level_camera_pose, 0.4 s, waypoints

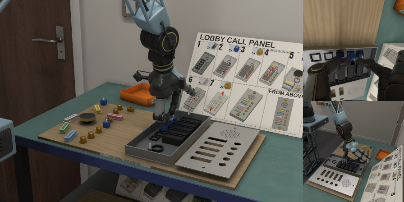R 61 505 1213, 13 96 26, 44 -29 85, 15, tips 0 -19 157, 30 124 158, 0 19 160, -30 124 157. Camera 557, 0 35 94, 100 -1 0
R515626553513596526544471585015t500500500i500500500m500500500r500500500

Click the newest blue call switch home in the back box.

R515629553514595527544470585017t500498502i500501500r500501500
